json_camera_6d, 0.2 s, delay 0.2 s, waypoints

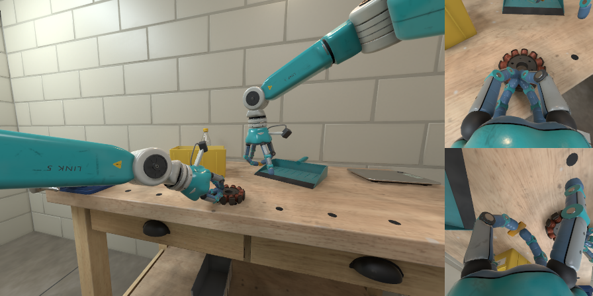R 126 57 500, 10 98 19, -99 12 -12, 8, tips 0 -11 111, 85 0 117, 0 11 112, -88 0 115. L -10 116 422, 61 38 70, 74 -60 -31, 0, tips 0 7 122, 8 0 122, 0 -7 121, -8 0 120. Camera 202, 0 -99 -12
{"right": {"position": [0.126, 0.057, 0.500], "rotation": [0.139, 0.173, -0.975, -0.986, 0.119, -0.119], "gripper": 0.008, "thumb": [0.000, -0.011, 0.111], "index": [0.085, 0.000, 0.117], "middle": [0.000, 0.011, 0.112], "ring": [-0.088, 0.000, 0.115]}, "left": {"position": [-0.010, 0.116, 0.422], "rotation": [-0.298, -0.705, 0.643, 0.737, -0.598, -0.314], "gripper": 0.000, "thumb": [0.000, 0.007, 0.122], "index": [0.008, 0.000, 0.122], "middle": [0.000, -0.007, 0.121], "ring": [-0.008, 0.000, 0.120]}}

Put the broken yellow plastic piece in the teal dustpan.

{"right": {"position": [0.202, 0.050, 0.565], "rotation": [0.531, 0.195, -0.825, -0.840, 0.251, -0.481], "gripper": 0.000, "thumb": [0.000, -0.009, 0.109], "index": [0.085, 0.000, 0.116], "middle": [0.000, 0.007, 0.110], "ring": [-0.090, 0.000, 0.114]}, "left": {"position": [-0.009, 0.121, 0.422], "rotation": [-0.302, -0.700, 0.648, 0.743, -0.598, -0.301], "gripper": 0.000, "thumb": [0.000, 0.004, 0.122], "index": [0.003, 0.000, 0.120], "middle": [0.000, -0.005, 0.121], "ring": [-0.009, 0.000, 0.120]}}
